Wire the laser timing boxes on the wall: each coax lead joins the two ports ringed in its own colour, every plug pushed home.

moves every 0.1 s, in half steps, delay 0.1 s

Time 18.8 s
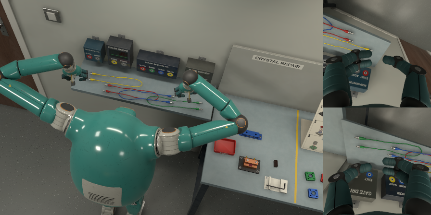C557 R547868515506596527401509490022t500480630i512519630m488519630e599835456 L405868534506596527401509488022t500520629i512481631m488481631e334813489

R466502513499480494500e485502542 L536504507497466495500
R466504513499480494500e486498538 L536508507496466493500
R466502513499480494500e485488536 L537506509496464493500
R464498514499478494500e483490534 L537502510497464495500
R464504514499478496500e481502537 L537508509497466495500
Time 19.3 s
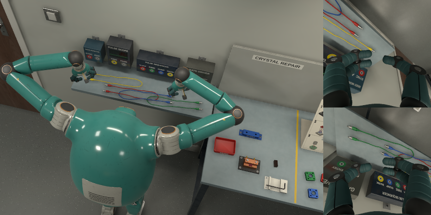C557 R537868519507596527406515470022t500480630i512519630m488519630e595833466 L416869536503597524412514454022t500520629i512481631m488481631e341823505

R466500515499480496500e481494535 L537506509496466493500
R466504513499480494500e480486533 L536508507496464493500
R464500514499480494500e478486533 L537504509496464493500
R464502514499480494500 L537506509496464493500
R466504515499480494500 L537508509494466493500
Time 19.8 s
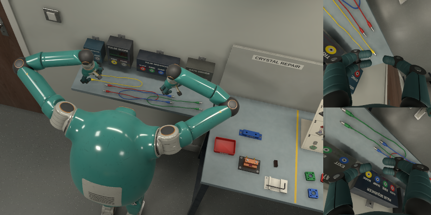C557 R528869523506596527414519452022t500480630i512519630m488519630e590831476 L426871538501598521433516428022t500520629i512481631m488481631e352828517

R466502515499478496500e478490529 L537506509496466493500
R466502513499478496500e479480525 L536508507497464495500
R464500514499480494500e477484527 L534516505497464495500
R466502513499480494500 L533528503496466493500
R466502513499480494500 L529554500496466493500
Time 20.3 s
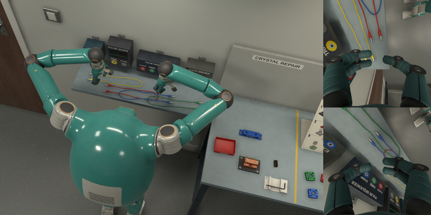C557 R519869526506596527425522437022t500480630i512519630m488519630e583829484 L435873540500598517458516411022t500520629i512481631m488481631e362831525

R466502513499480494500 L523574495496468493500
R465502516499480496500 L516576497497474495500
R465502516499478496500 L510570498497482497500
R466502513501478494500 L506556501
R466500513501480494500 L503540503500498498500
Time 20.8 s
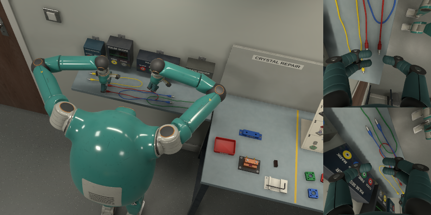C557 R509870531506596526441524423022t500480630i512519630m488519630e576829492 L441891539501599514487514402022t500520629i512481631m488481631e366842527

R472502510499484496500 L500520502
R477502509499486496500 L500506500
R487500505 L500500500502500500500
hold
hold
